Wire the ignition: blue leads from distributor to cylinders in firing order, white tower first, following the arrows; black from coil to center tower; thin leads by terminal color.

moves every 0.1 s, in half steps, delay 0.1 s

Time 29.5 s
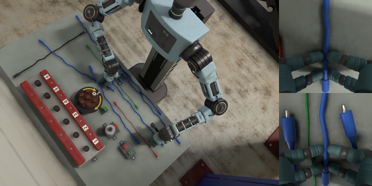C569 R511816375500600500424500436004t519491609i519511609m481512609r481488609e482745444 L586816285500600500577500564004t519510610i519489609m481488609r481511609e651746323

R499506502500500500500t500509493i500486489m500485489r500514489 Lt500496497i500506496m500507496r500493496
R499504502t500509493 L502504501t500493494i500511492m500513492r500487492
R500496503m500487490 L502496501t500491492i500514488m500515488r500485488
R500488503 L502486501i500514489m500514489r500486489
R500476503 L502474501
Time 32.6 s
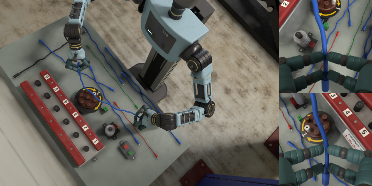C569 R465763365507582443400502491003t519491609i519510609m481510608r481490608e474729471 L544763307446580524540500592003t519509609i519490609m481490609r481510609e637754321

R376482468462536502500 L384484562511468537500
R386484471462536505500 L380494564509470539500
R392486474461536507500 L379500566507470539500
R404488475461536509500 L377504565505472541500
R411488479463536511500 L377506565505472541500
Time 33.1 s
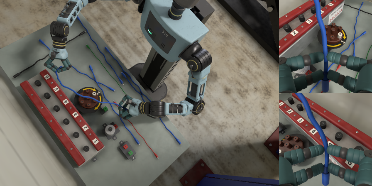C569 R440758358491565425401502514003t519491609i519510609m481510608r481490608e475731470 L521760318424563516520499598003t519509609i519490609m481490609r481510609e626763328

R422490482464536512500 L374506562504476542500
R430492484463536514500 L374508559501478543500
R441494487463536516500 L374506552499482546500
R449496486463536516500 L379506543499488548500
R458498488464534519500 L389504528501498550500
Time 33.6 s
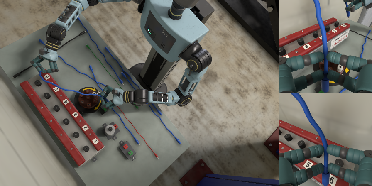C569 R423756354467544416407501537003t519491609i519510609m481510609r481490608e476736468 L495760329408540504504499600003t519509609i519490609m481490609r481510609e613772342

R462502487465532520500 L403504514500508547500
R465508486467530522500 L418512499501518543500
R466514488468530523500 L428522490502524535500e468454401
R469528487471528523500 L443538479502520525500e465454414
R472544487473524520500 L455550476503514515500e461470453
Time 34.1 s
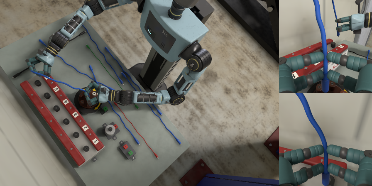C569 R413755352446518418417500555003t519491609i519510609m481510609r481490608e484749462 L475760334401511511512500599003t519509609i519490609m481490609r481510609e604770340

R480544489482518516500 L471546481501508508500e467486486
R492534494
hold
R504506498
hold
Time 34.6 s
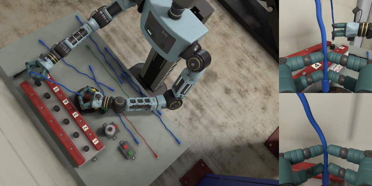C569 R409762350436503423423500564003t519491609i519509609m481510609r481490608e494760451 L468767331402503518518500598003t519509609i519490609m481490609r481510609e599767334

L501500498
hold
hold
hold
hold
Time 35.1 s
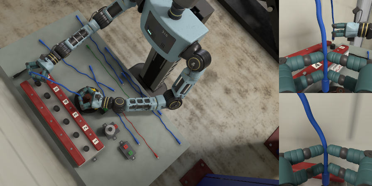C569 R409762350436503424424500564003t519491609i519509609m481510609r481490608e494760450 L468768331402503518518500598003t519509609i519490609m481490609r481510609e598767334

R504498501
R506496499 L504498501
hold
R506496499
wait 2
L503498500
hold
R502502501 L503500500
R500512500 L504510498502500501500
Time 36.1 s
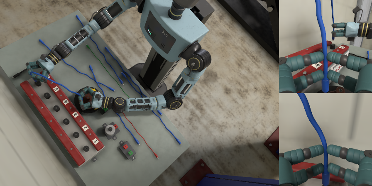C569 R409762350436503424424500564003t519491609i519510609m481510609r481490608e495760450 L469768331402503518518500598003t519509609i519490609m481490609r481510609e599767334

R500522500498500499500 L504518498503500503500
R500526500 L504524498
R502524501 L503524500
R502522501 L502522501500498503500
R502520501 L502520501
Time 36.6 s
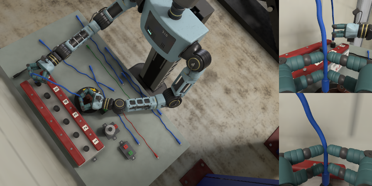C569 R409765349436503424424500564003t519491608i519510609m481510609r481490608e495761449 L469771331402502518518499598003t519509609i519490609m481490609r481510609e598768337

R502522501 L502522501
R501526498 L500524500500500500500
R500532497 L500528497
R497538495 L497532497
R494542495 L495534496
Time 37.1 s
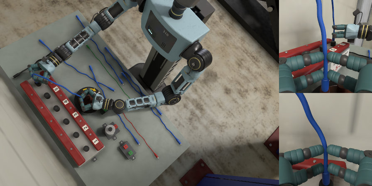C569 R409768350436502423423500564003t519491608i519510609m481510609r481490608e495760448 L469774331402501518518499598003t519509609i519490609m481490609r481510609e596769341

R493546496 L494538495
hold
R493534496 L491524495
R494520498 L495514496
R496508499 L497506497
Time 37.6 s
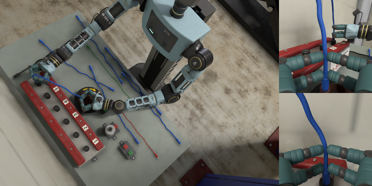C569 R409770350436501423423500564003t519491608i519509609m481510609r481490608e495760446 L469776331402501518518500598003t519509609i519490609m481490609r481510609e595769342

R497500500 L498498499
R499494502 L500492500
hold
R500496500
R500502500 L501500498
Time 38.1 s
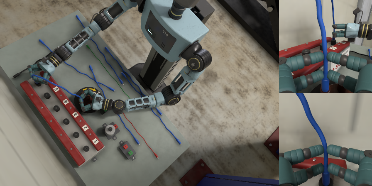C569 R409769350436504424424501564003t519491608i519510609m481510608r481490608e495761448 L469775331402502518518499598003t519509609i519490609m481490609r481510609e597770341

R500506500 L501504498
hold
hold
hold
L500504500
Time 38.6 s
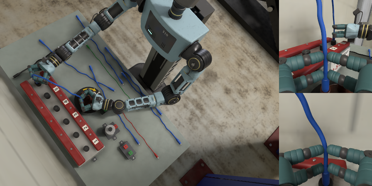C569 R409769350436503424423501564003t519491608i519510609m481510608r481490608e495761448 L469775331402501518518499598003t519509609i519490609m481490609r481510609e596770341

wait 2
Ri500488490r500512491 Li500513490m500512490r500487489
Rt500504496i500493494m500493494r500506494 Lt500497496i500507494m500507494r500493494
Rt500496500i500503499m500502499r500497499 Lt500504499i500498498m500497498r500502498
Rt500492501i500508501m500507501r500492501 Lt500509500i500492500m500492500r500507500
Rt500491501i500509501m500508501r500492501 Lt500509501i500491501m500491501r500508500
Rm500508501r500492501 Lr500508501
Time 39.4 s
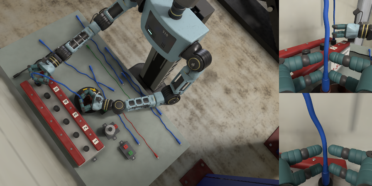C569 R409770349436503424424501564012t519486609i519513609m481514608r481486608e495761448 L469776330402502518518499598012t519515608i519487608m481486608r481514608e596770341

Rt500498500m500504500r500496500 Lt500502501i500497501m500497501r500504501
Ri500501500m500501500r500499500 Lr500501500
R506498502m500499500 L507498501r500499500
R511500509504500498500 L513500497500500497500
R519498515508496494500 L525500495498502490500
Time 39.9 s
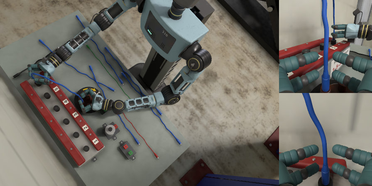C569 R409770350436503424424501564020t519482609i519518609m481519609r481481609e496761448 L469776330402502518518499598020t519518609i519482609m481482609r481519609e597770342

R531496525519490487500 L548502495497504479500e552474424
R542496527527484480500e444452586 L567500498494508469500e570456397
R549496525533478475500e424422593 L579502498491512461500e572446394
R549500522537474474500e415398581 L587506499490516456500e565446411
R546504520540472473500e415384562 L587508499488516454500e557450430
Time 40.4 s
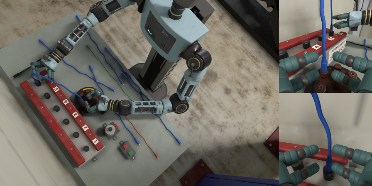C569 R415769353443520420418500558020t519482609i519518609m481518609r481482609e490757459 L479776330404519522522499598020t519518609i519482609m481482609r481518609e606765328

R543504517540470473500 L587508499488518454500
R543504517540470476500 L585508500487520456500
R544504516542470477500 L587508499486522455500
R551504514542468480500 L590510494484522456500
R557504513541466482500 L594510489484524456500
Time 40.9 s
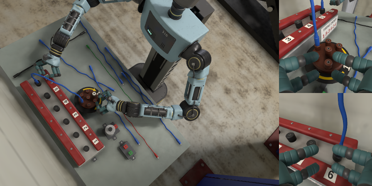C569 R424771355464548420409500542020t519482609i519518609m481518609r481482609e477737468 L495779330417548530533499594020t519518609i519482609m481482609r481518609e617756317

R565508515541466485500 L599510483483524458500
R570514519543466486500 L603512476482526459500
R579522524543466489500 L606512468479526459500
R585530529543466489500 L609514462479528459500
R593536535543466492500 L612516455478528461500
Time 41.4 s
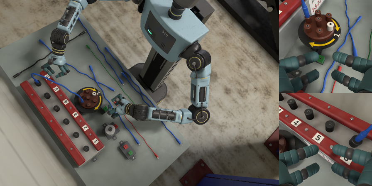C569 R437775359486572432402501521020t519482609i519518609m481518609r481482609e474729468 L515782325439572533547500588020t519518609i519482609m481482609r481518609e625746310

R601542541543466494500 L616516450476528463500
R607550546544466497500 L618516444475528464500
R609554551544468497500e498496496 L622518440475528464500
R607558552544468500500e498498490 L622520437474528466500
R605558552544468503500 L620522436473528467500
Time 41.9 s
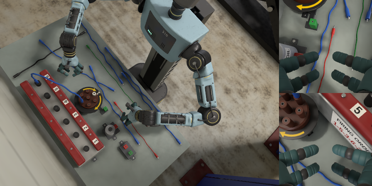C569 R457784368501588453400501500020t519482609i519518609m481518609r481482609e474728468 L538786315464589529562500578020t519518609i519482609m481482609r481518609e633735306

R599558550543466504500 L616524435471530469500
R591556549542466506500 L610526435471530469500
R581554549542466506500 L603528437470530470500
R571552546541464510500 L592532441469530472500
R563548544540464512500 L576538446468530473500
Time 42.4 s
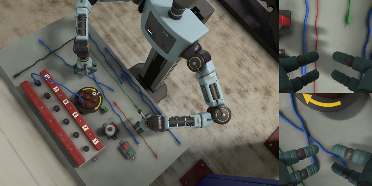C569 R475796378505598481403500478020t519482609i519518609m481518609r481482609e474730465 L560792302487598515576500565020t519518609i519482609m481482609r481518609e641726306

R550542536535466511500 L558538455468528476500
R534528525525476508500 L537528471477520484500
hold
hold
hold
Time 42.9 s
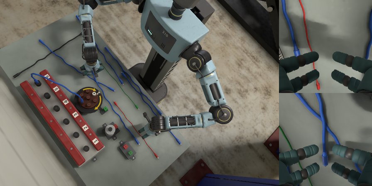C569 R483803383501600500408500461020t519482609i519518609m481518609r481482609e474732458 L569798294499600500584500553020t519518609i519482609m481482609r481518609e643725306

L500500503
hold
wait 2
R499500504 L499500502
hold
hold
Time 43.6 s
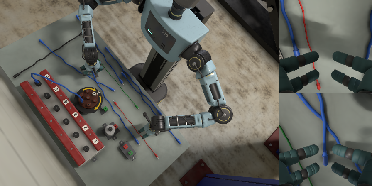C569 R483803384501600500408501460020t519482609i519518609m481518609r481482609e474732458 L569798294500600500585500553020t519518609i519482609m481482609r481518609e643725306

R499500502
hold
hold
hold
R503520503499496502500i500499500m500499500
R506542505499490502500t500503498i500495497m500495497r500504497
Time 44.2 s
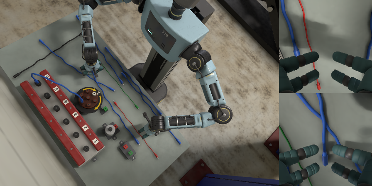C569 R482803384501600500408501460020t519482609i519518609m481518609r481482609e474732458 L569798294500600500585500553020t519518609i519482609m481482609r481518609e643725306

R506560505t500502500i500498500m500498500r500503500e506516489
R505562504t500504498i500495497m500495497r500505497
R503554503t500499501i500500501m500501501r500499501
R500542503t500500501m500501501r500500501
Rr500499502
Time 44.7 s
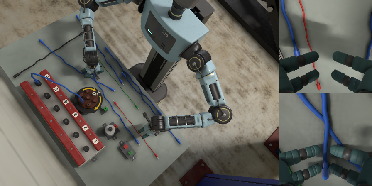C569 R483813384500600500410500457014t519485608i519515608m481514608r481485607e475735457 L569798294500600500585500553020t519518609i519482609m481482609r481518609e643725306

R500512503
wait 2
Ri500501501
hold
Rt500505500i500496501m500495500r500505500
R502502501
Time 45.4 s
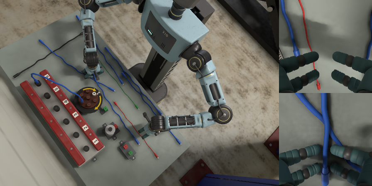C569 R483816384500600499410500457015t519484609i519515608m481516609r481484609e476736457 L569798294500600500585500553020t519518609i519482609m481482609r481518609e643725306

R502504501t500505500i500496500r500505500
R502500501t500505500i500495500m500495500r500505500
R500498503t500505500i500495500m500501500r500499500
Rt500505500i500495500m500501500r500499500
Rt500502498i500497498m500497498r500503498
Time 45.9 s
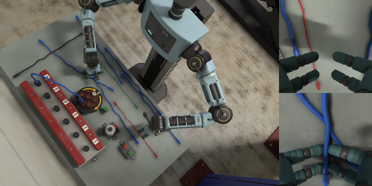C569 R483816384500600500410500457004t519491610i519511610m481512609r481489609e476736456 L569798294500600500585500553020t519518609i519482609m481482609r481518609e643725306

Rt500506495i500491493m500490494r500510494
Rt500509492i500486489m500486490r500514490
Rt500510492i500485488m500485489r500514489
R502498501
R502492501
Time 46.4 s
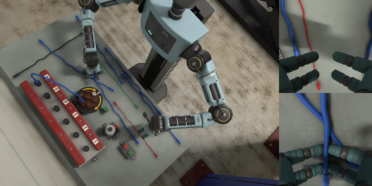C569 R483816384500600500410500457004t519491609i519511609m481510609r481490608e476736457 L569798294500600500585500553020t519518609i519482609m481482609r481518609e643725306

R502482501
R500472503
R500462503
R499456502m500487490
R499456502
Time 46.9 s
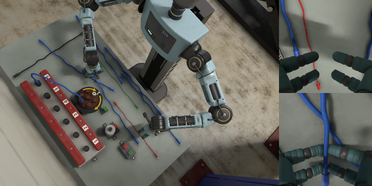C569 R483811384500600500410500457004t519491609i519511609m481510609r481490608e475735457 L569798294500600500585500553020t519518609i519482609m481482609r481518609e643725306

R500466500
hold
hold
hold
R500498503
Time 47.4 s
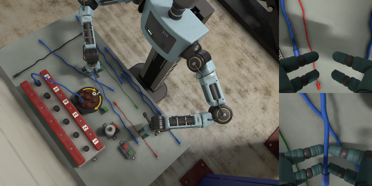C569 R483806384500600500410500457004t519491609i519511609m481510609r481490608e474733458 L569798294500600500585500553020t519518609i519482609m481482609r481518609e643725306

hold
hold
R503498513500498500500
R505496525500496500500
R510494547500494500500
R515494567500492500500
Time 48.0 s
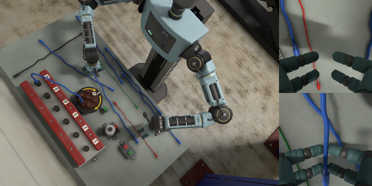C569 R483806385500600500410500456004t519491609i519511609m481510609r481490608e474733459 L569798294500600500585500553020t519518609i519482609m481482609r481518609e643725306

R518502572500490500500
R518514566
R512514546501494498500
R507510526
R504504511
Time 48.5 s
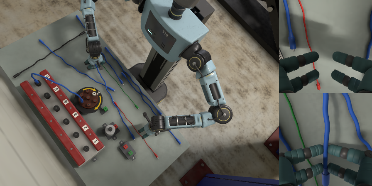C569 R486807397500600500413500451004t519491609i519511609m481510609r481490608e475731470 L569798294500600500585500553020t519518609i519482609m481482609r481518609e643725306

hold
hold
hold
L485496503
L463496504
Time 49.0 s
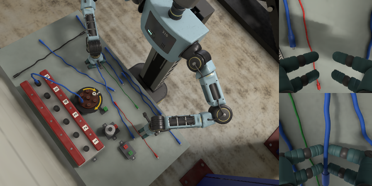C569 R487808398500600500413500451004t519491609i519511609m481510609r481490608e475731471 L569798294500600500585500553020t519518609i519482609m481482609r481518609e643725306

L428508506
L397522506
L377530511
L376528512e378566503
L407518512e407540503
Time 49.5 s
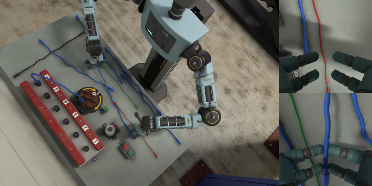C569 R487808398500600500413500451004t519491609i519511609m481510609r481490608e475731471 L555800294500600500585500553020t519518609i519482609m481482609r481518609e631736306

L446508510
hold
hold
hold
hold
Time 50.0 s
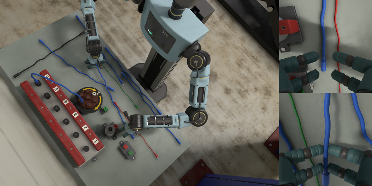C569 R486808398500600500413500451004t519491609i519511609m481510609r481490608e475731471 L544803296500600500585500553020t519518609i519482609m481482609r481518609e619741306

L496524499500502500500
L493546499500504500500
L494564501
L497566500
L502556501
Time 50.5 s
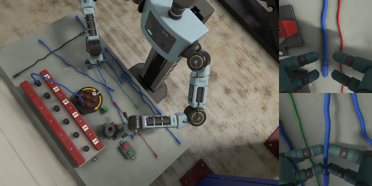C569 R486808398500600500413501451004t519491609i519511609m481510609r481490608e475731471 L542808296500600500585500552020t519518609i519482609m481482609r481518609e618743307

L502542501
L502524501
hold
hold
hold
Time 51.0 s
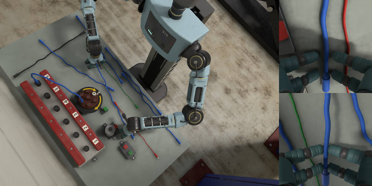C569 R487808398500600500413500451004t519491609i519511609m481510609r481490608e475731471 L542816296500600500586500552020t519518609i519482609m481482609r481518609e616746309

L502508501t500495500i500505500m500505500r500495500
hold
L502506501
L503502503t500496501i500504501m500504501r500496501
Lt500496501i500504501m500504501r500496501
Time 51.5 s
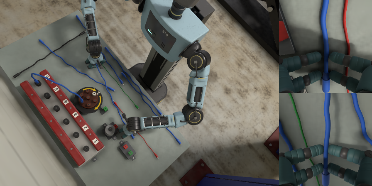C569 R486808398501600500413500451004t519491609i519511609m481510609r481490608e475731470 L542816296500600500586500552010t519513608i519486608m481486608r481514608e616746309

Lt500496501i500504501m500504501r500496501
Lt500496501i500504501m500499501r500501501
Lt500495500i500505500
L502504501t500499499i500501499m500501499r500499499
Lt500496497i500506496m500507496r500493496
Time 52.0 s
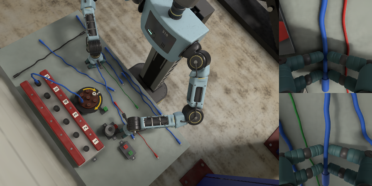C569 R486808398500600500413500451004t519491609i519511609m481510609r481490608e475731471 L542816296500600500586500552004t519509610i519489610m481487610r481512610e616746309

L502498501t500493493i500511491m500513491r500487491
L502488501t500490493i500515489m500515489r500485489
L502474501t500491493i500514489
L502462501t500493495i500511493m500510493r500490493
L502454501t500496497i500507496m500506496r500494496
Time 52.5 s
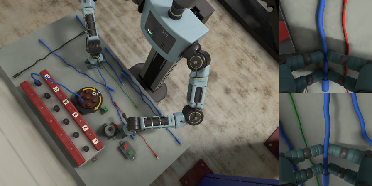C569 R486808398501600500413501451004t519491609i519511609m481510609r481490608e475731471 L542815296500600500586500552003t519509609i519490609m481490608r481510609e617745308

L502454501
L502466501
hold
hold
L502496501
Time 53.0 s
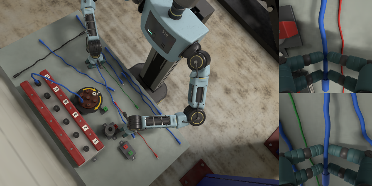C569 R486808398500600500413501451004t519491609i519511609m481510609r481490608e475731471 L542807296500600500586500552003t519509609i519490609m481490609r481511609e618743307

hold
hold
R504484498494502498500 L499486502503498503500
R508464494487504494500 L497470503509492505500
R515438489476506488500 L493446505517484511500
R518420484467508483500 L489428507523478516500
